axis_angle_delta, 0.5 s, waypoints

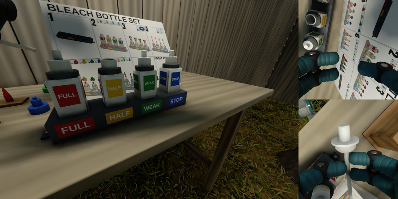R 320 203 158, -14 27 -95, 23 94 23, 1, tips 0 -10 128, 12 8 130, -12 9 130. L 518 121 291, -1 -1 -100, 76 66 -1, 22, tips 0 20 130, 12 -19 131, -12 -19 131. Base. Head 0 25. Camera 188 0 147, 91 0 -42, 0 -100 0

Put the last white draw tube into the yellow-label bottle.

right position: 0.9 -2.5 4.3; rotation: 0.58 0.56 -0.59 22.4; gripper: 0.0; thumb: 0.0 0.4 -0.2; index: 0.0 -0.3 -0.1; middle: 0.0 -0.4 -0.2
left position: 0.0 0.0 0.0; thumb: 0.0 0.0 0.0; index: 0.0 0.0 0.0; middle: 0.0 0.0 0.0
base: 0.0 0.0 0.0
